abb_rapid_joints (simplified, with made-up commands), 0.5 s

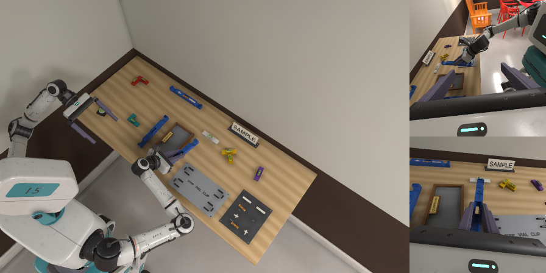R joints 59 33 -62 114 -164 101 75, 588 -195 91, 74 -25 -62, -32 -95 0, 23. L joints 78 45 -45 91 126 -85 139, 452 86 304, -10 -86 -51, -99 10 2, 128. Torso joints 269. Base. Camera 95 -633 1439, 41 24 -88, 48 -87 -2
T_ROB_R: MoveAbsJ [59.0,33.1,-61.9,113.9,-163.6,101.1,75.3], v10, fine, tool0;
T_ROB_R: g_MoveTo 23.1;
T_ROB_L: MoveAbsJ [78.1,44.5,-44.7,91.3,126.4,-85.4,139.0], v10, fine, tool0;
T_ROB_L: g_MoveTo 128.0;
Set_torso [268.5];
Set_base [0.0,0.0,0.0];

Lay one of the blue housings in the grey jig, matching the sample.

T_ROB_R: MoveAbsJ [66.8,30.0,-71.0,106.5,-160.9,114.1,93.4], v100, fine, tool0;
T_ROB_R: g_MoveTo 13.0;
Set_base [0.2,0.0,0.0];
